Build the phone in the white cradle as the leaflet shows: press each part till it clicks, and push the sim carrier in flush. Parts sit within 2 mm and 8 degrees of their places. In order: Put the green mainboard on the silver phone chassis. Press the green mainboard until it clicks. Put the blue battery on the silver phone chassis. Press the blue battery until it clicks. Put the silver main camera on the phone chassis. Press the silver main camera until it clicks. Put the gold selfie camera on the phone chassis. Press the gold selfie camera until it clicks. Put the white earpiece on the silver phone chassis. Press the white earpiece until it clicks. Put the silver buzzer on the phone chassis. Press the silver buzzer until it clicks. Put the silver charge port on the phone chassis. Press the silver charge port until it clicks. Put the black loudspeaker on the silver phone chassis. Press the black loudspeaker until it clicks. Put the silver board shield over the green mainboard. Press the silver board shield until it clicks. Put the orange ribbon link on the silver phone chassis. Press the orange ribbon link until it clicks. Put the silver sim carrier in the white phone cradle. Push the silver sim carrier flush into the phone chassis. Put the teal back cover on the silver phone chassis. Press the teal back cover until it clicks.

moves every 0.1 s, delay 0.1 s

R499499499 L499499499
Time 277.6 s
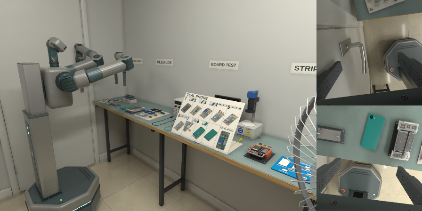C515 R411571704500600500569500427128e439516625 L298550758500600500569500427128e358514709

L493496491
L483490478501500500500
L473484463502500500500
L466479451503500499500
L465478443504500499500e496472482
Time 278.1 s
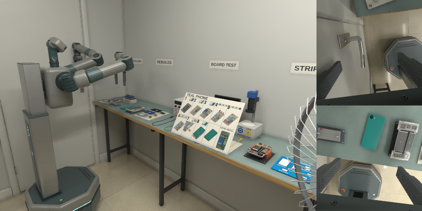C515 R411571704500600500569500427128e439516625 L292546750500600502569501427128e358509706

L467478438504500499500e496477485
L471479436505501498500e497480486
L475479435505501498500e495482490
L477477435507500497500e493480493
L478474436509500497500e490477492
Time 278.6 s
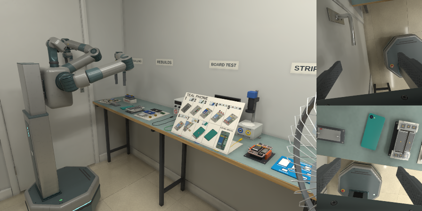C515 R411571704500600500569500427128e439516626 L281538726503599510568505427128e355499700

L476469439510498498500e487473494
L474464443512496500500e483471497
L471457449512493503500e481470497
L467452455511490505500e481468492
L464448460510488507500e477470499
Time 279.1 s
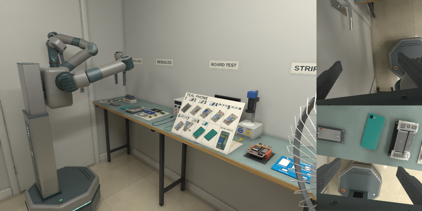C515 R411571704500600500569500427128e439516626 L271524705502596526572517433128e348486697

L462445463509486508500e474471504
L468454470507487507500e478478507
L479470481
hold
L496495496500498501500
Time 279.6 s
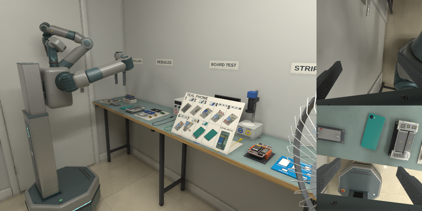C515 R411571704500600500569500427128e439516626 L261509695490593535579528446128e340477697

hold
L498499499
hold
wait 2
L497499499
hold
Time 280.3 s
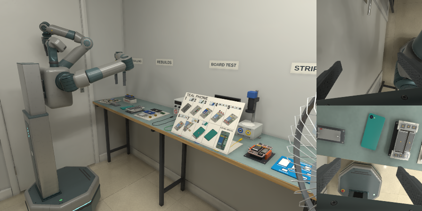C515 R411571704500600500569500427128e439516626 L260508695490593534579529446128e340477698

hold
hold
hold
L497497498501499500500
L488482490503494503500
L477465480505489505500
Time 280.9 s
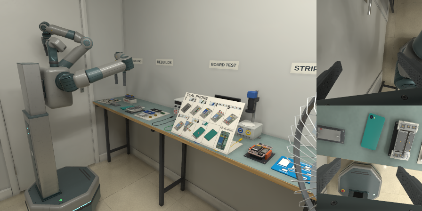C515 R411571704500600500569500427128e439516626 L260508695489593534579529447128e339476697

L468450471506484508500e481480494
L464443467507482509500e477477495
L463441466507481509500e476478497
L464440467507480509500e475479496
L466439467507479509500e475479496
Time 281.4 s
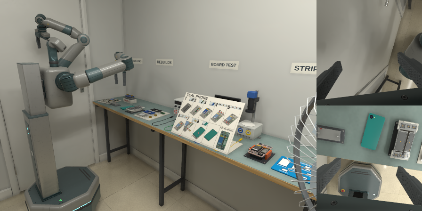C515 R411571704500600500569500427128e439516626 L248489684472588538585541467128e331466694

L467437466508479510500e475480495
L468436466508479510500e475480495
L470436466508480510500e475482494
L473440469507481510500
L478448474507484509500
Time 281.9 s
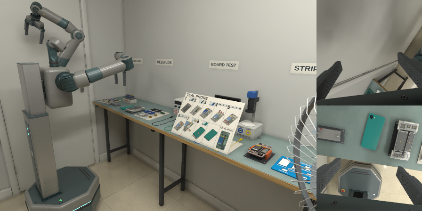C515 R411571704500600500569500427128e439516626 L236465672452580536584553495128e320458691

L485464482505489506500
L491480490
hold
hold
hold
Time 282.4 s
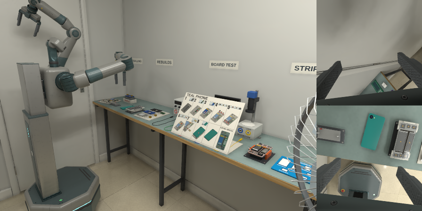C515 R411571704500600500569500427128e439516626 L232454666442575533581559508128e316456690

hold
B500500501
B502501508
B505503522
B509504539
B512506553
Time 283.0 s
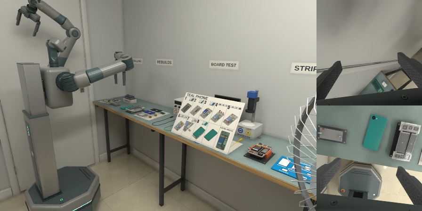C515 R407570709500600500571500430128e439517636 L230453664441574531580559512128e312456693

B515508564
B516509572
B516509575
B516509573
B515509568
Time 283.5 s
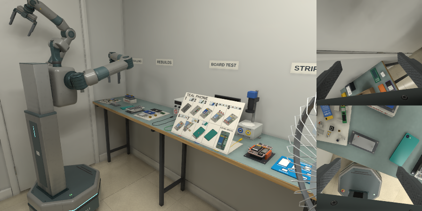C515 R382571743500600500586500449128e430516679 L221454656435575516575559530128e293456703

B513507559
B510505546
B507503531
B503502515
hold
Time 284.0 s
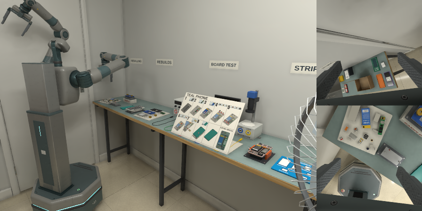C515 R359571761500600500593500465128e419516703 L215454649434575505569559542128e281455707

hold
hold
hold
hold
hold
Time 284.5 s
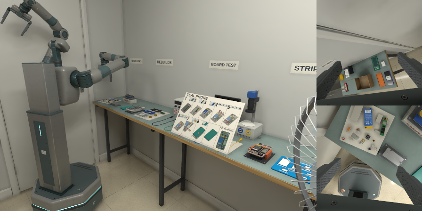C515 R359571761500600500594500465128e419516703 L215454648434575505569559542128e281456707

hold
hold
R503507502500508500462
R506515506500516500500
R510524510500523500500
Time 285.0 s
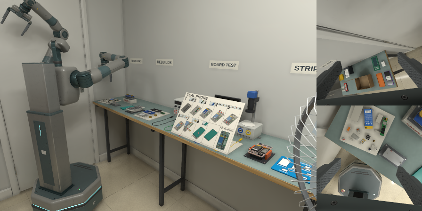C515 R360571761500600500592500462110e420517703 L215454648434575505569559542128e281456707

R512529512500526500500
R514532513500527500500
R514533513500527500500
R514533513501527500500
R514533513501527499500
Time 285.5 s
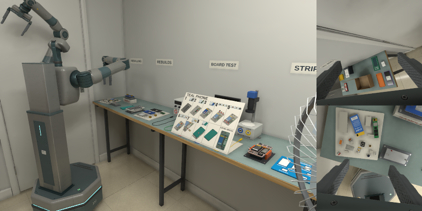C515 R365583766500600499574500433090e421523704 L215454648434575505569559542128e281456707

R514533513501527500500
R514534513500527500500
R514533514500527500500
R514533514500527500500
R514533514501527499500
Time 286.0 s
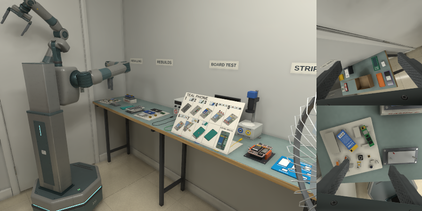C515 R370596772500600499545500411090e422530705 L215454648434575505569559542128e281456707

R514533513501527499500
R514533513501527500500e498515504
R514533513500527500500e497516504
R514533513500527500500
R514533513500527500500
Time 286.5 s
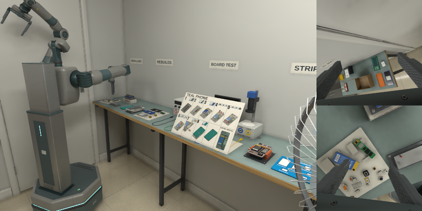C515 R375608777500600500514500401090e422535706 L215454648434575505569559542128e281456707

R512529512501527500500
R510525510501527500500
R506520506501527499500
R503517503501526499500
R501511500500519500500
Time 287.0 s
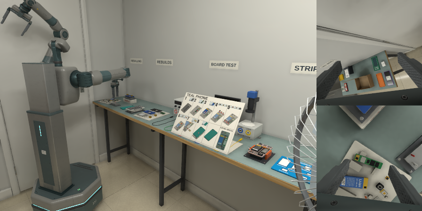C515 R380620782500600500474500404090e420542707 L215454648434575505569559542128e281455707

R500506499500511500500
hold
hold
hold
hold
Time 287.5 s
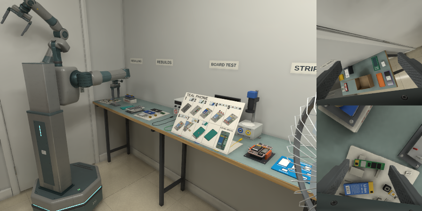C515 R380623782500600500461500408090e420543708 L215454648434575505569559542128e281455707

hold
hold
R499497499
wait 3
R499499499
hold
hold
R499507499
R499514498500501500500
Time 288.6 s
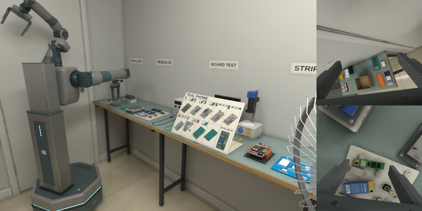C515 R380622782500600500461500408090e420543708 L215454648434575505569559542128e281455707

R499517498
R500513499
R500507499
hold
hold
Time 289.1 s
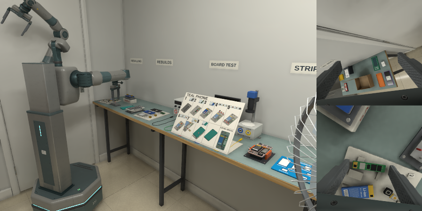C515 R380628782500600500460500408090e420546708 L215454649434575505569559542128e281455707

R500499499500500500497
hold
R499499499500500500497
R499499499
R499499499500500500497
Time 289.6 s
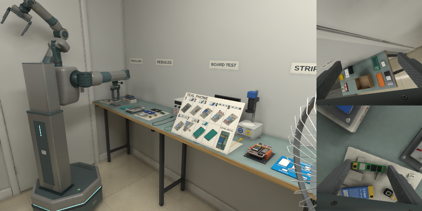C515 R380628782500600500460500408084e420546708 L215454648434575505569559542128e281455707

hold
R500499499500500500497
hold
R500499499501500500497
hold
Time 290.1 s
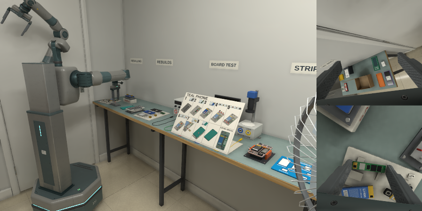C515 R380628782500600500460500408075e420546708 L215454648434575505569559542128e281455707

R499499500500500500497
R499499500500500500500
R499499499500500500497
R499499499500500500497
hold
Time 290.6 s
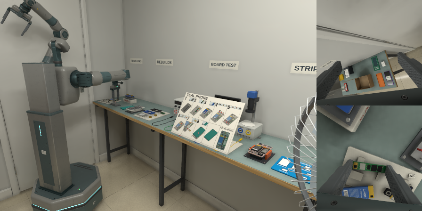C515 R380628782500600500460500408075e420546708 L215454648434575505569559542128e281456707

R500499499500500500497
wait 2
R499490499
R500481498
R502469490500502500500
R506462479500504499500
R511458465500505500500
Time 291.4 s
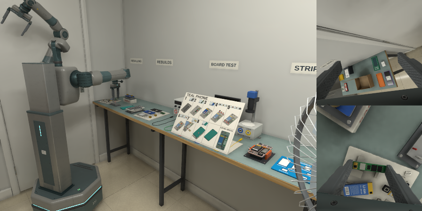C515 R381621780500600500459500409075e422542706 L215454649434575505569559542128e281455707

R516459453500506500500
R522468443500506500500
R527478438500506500500e545483454
R532486435499506500500
R534491434499506500500
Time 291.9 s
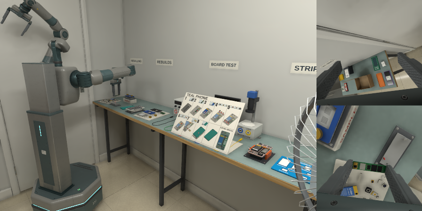C515 R389609760500600501452501412075e439534690 L215454648433575505569559542128e281456707

R537493435499506500500
R538495435499506500500
R540496437499506500500
R541497437499506500500
R542499438499506500500e531502434
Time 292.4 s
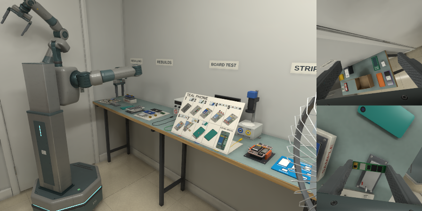C515 R404607735500600501445501416075e455533667 L215453648433574505569559542128e281456707

R542500438499506500500
R542501439499507500500
R542501440499507500500
R543503441499506500500
R545504442499506500500
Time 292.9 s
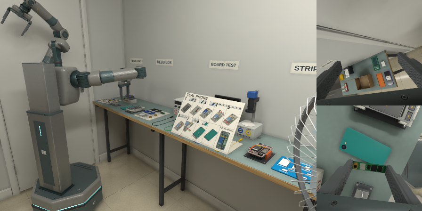C515 R421608712500600501438501421075e465536639 L215453648433574505569559542128e281456707

R547505444499506500500
R548506445499506500500
R549511448499506500500
R549515451499506500500
R545518459500506499500
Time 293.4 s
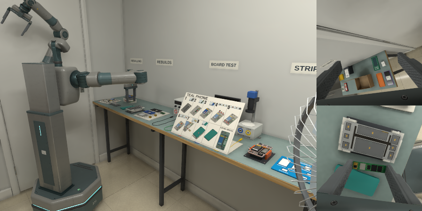C515 R440611691499600500432500427075e467543611 L215453648433574505569559542128e281456707

R539517468500506499500
R525516479500506499500
R514514489500506499500
R504510495
R500506498
